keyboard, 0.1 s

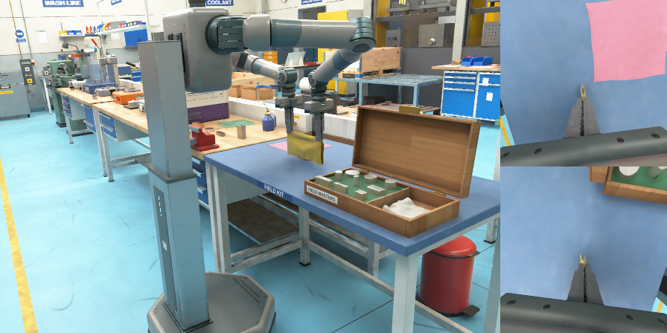R 282 433 1768, 1 100 1, -84 1 -55, 2. L 168 433 1951, 1 100 0, 84 -1 54, 3. Base. Camera 566, -2 30 96, 100 5 0

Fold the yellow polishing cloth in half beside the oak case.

R> a6 f7 s3 i1 l1 x2 L> a5 f6 s2 i1 l1 z2
